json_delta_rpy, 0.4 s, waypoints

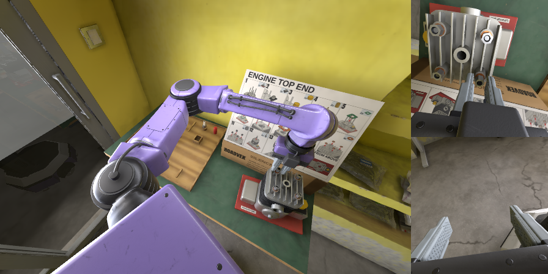R -101 -287 486, -82 0 -57, 0 100 0, 94. L 454 73 1033, 0 0 -100, -41 91 0, 21. Base. Head 48 50. Camera 102 57 1489, 43 47 -77, 74 -68 0

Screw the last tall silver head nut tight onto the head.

{"right": {"position": {"x": -0.2, "y": -0.3, "z": -0.1}}, "left": {"position": {"x": -3.2, "y": 0.7, "z": 0.8}, "rotation": {"roll": -0.1, "pitch": 0.0, "yaw": 63.9}}, "base": {"forward": 0.0, "left": -0.1, "turn_left": 0.0}}
